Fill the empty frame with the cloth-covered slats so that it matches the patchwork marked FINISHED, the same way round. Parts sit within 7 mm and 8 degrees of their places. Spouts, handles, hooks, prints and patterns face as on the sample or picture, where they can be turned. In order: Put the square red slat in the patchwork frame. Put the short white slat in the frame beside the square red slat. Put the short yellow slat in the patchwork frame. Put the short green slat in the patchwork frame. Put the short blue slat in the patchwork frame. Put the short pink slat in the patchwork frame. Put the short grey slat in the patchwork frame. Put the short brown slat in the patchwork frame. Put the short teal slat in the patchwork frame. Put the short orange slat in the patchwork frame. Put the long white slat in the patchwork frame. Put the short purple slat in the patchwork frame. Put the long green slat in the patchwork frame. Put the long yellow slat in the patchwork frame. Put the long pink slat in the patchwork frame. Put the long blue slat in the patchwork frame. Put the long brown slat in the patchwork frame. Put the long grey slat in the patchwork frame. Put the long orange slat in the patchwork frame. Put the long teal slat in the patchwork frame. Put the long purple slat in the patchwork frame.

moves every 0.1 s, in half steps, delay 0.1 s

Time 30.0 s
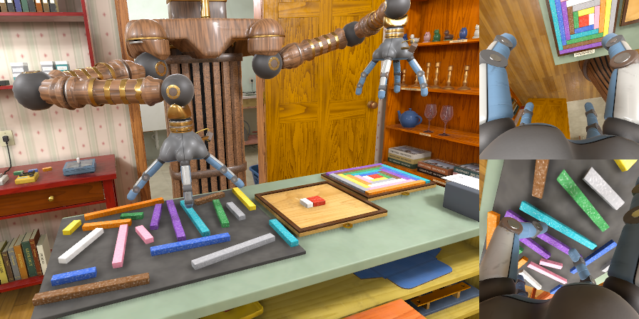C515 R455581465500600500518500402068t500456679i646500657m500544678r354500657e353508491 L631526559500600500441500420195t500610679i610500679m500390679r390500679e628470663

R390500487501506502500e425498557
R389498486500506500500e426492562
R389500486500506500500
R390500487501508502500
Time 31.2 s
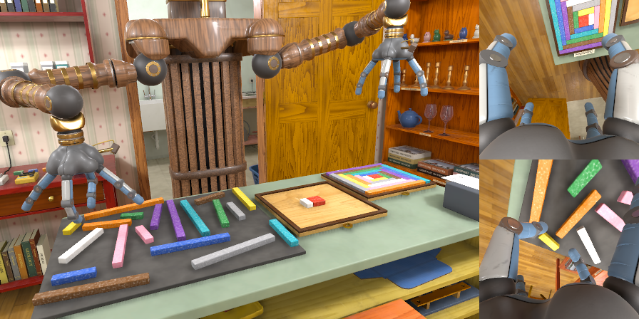C515 R390585456500600500503500400068t500456679i646500657m500544678r354500657e315506529 L630526559500600500441500420195t500610679i610500679m500390679r390500679e628470662

R467508498498504501500
R480506499
R488502501
hold
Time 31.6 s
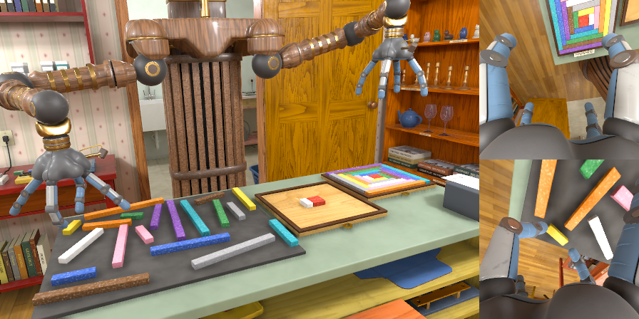C515 R382587455500600500500500400068t500456679i646500657m500544678r354500657e313508533 L630526559500600500441500420195t500610679i610500679m500390679r390500679e628470662

hold
hold
hold
R499506503500504500500
R498514504500506500500
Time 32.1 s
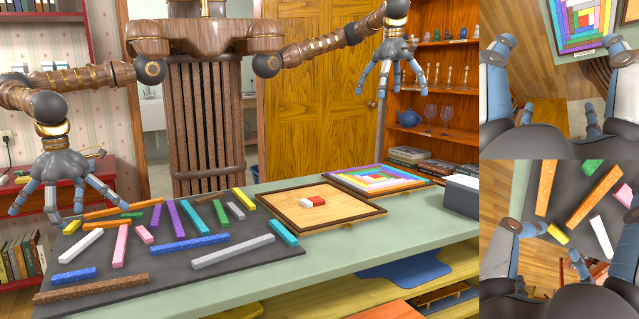C515 R382587455500600499500499400068t500456679i646500657m500544678r354500657e313508534 L630526559500600500441500420195t500610679i610500679m500390679r390500679e628470662

R498520504
R499520503500502500500e504508495
R499518503e506504491
R499512503
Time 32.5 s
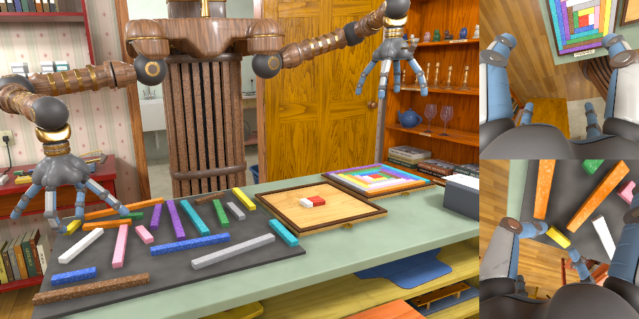C515 R382591455500600500497500400068t500456679i646500657m500544678r354500657e313510534 L630526559500600500441500420195t500610679i610500679m500390679r390500679e628470662

R499506503500500500500
R499504503
hold
hold
